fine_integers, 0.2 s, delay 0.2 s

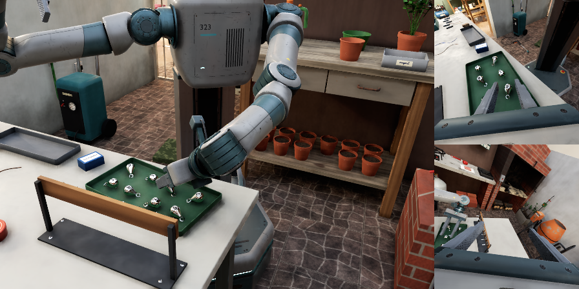R 475 -533 452, 89 17 -42, 33 -88 34, 128. L 527 -248 43, -70 -30 -65, -39 92 -1, 46. Camera 1286 -350 558, -84 24 -48, 27 96 2
47492,-53312,45237,24575,7282,16200,12800,52705,-24755,4254,4469,-22398,2243,4600

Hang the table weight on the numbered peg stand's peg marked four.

47494,-53258,45258,24553,7302,16210,12800,52167,-24878,2396,4540,-22352,2060,4600
